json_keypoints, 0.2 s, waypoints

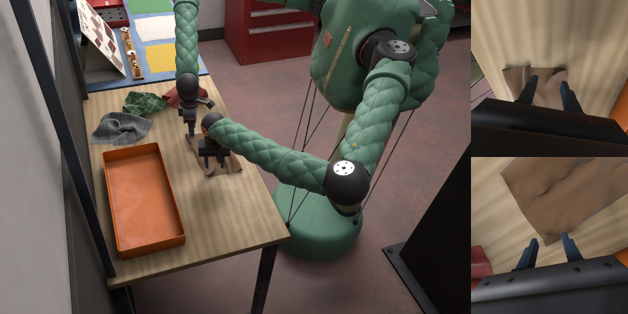R 701 -19 901, -4 7 -100, 29 96 6, 46. L 667 188 900, -4 -7 -100, 96 -27 -2, 44. Base. Camera 967 1176 2011, -25 -65 -72, -95 31 5
{"right": {"points": [705.8, -27.5, 1020.8, 691.5, -50.2, 899.3, 710.5, 12.7, 903.2]}, "left": {"points": [672.5, 196.5, 1019.9, 698.3, 179.0, 899.6, 636.3, 196.1, 901.0]}, "base": [0.0, 0.0, 0.000]}

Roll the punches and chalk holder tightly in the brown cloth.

{"right": {"points": [708.2, -14.3, 1015.7, 699.7, -42.0, 894.6, 710.3, 22.9, 897.0]}, "left": {"points": [671.9, 186.0, 1015.6, 699.6, 172.1, 895.3, 638.2, 191.3, 896.1]}, "base": [-0.1, 0.0, 0.000]}
